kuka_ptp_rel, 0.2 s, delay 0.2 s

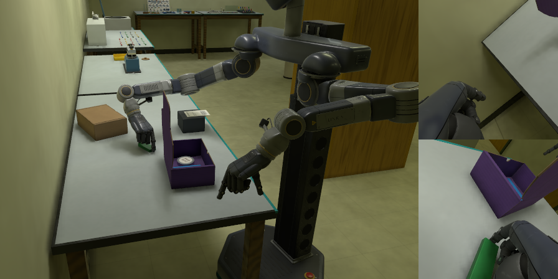R joints 48 66 -72 50 96 -98 -106, 503 -308 17, 0 0 -100, -29 96 0, 54, tips 15 0 125, 15 95 126, 7 43 70, -10 40 62, -21 40 55. L joints 89 99 -98 110 91 -42 7, 446 342 137, 0 0 -100, -96 27 0, 71, tips 15 12 123, 15 -105 124, 7 -43 74, -10 -41 66, -21 -40 59. Torso joints 534. Base. Camera 922 1036 677, -43 -80 -41, -88 47 2

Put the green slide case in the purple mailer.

R: PTP_REL {A1 0.37, A2 3.52, A3 1.97, A4 2.31, A5 2.34, A6 -3.13, A7 3.79}
R: GRIP(38.8)
R: SET_thumb({thumb_x -0.7, thumb_y -1.1, thumb_z -0.8})
R: SET_middle({middle_x 0.0, middle_y 0.0, middle_z -1.5})
R: SET_ring({ring_x 0.0, ring_y 0.1, ring_z -0.9})
R: SET_little({little_x -0.2, little_y 0.2, little_z -1.3})
L: PTP_REL {A1 -0.02, A2 0.03, A3 0.05, A4 -0.02, A5 0.06, A6 -0.04, A7 -0.01}
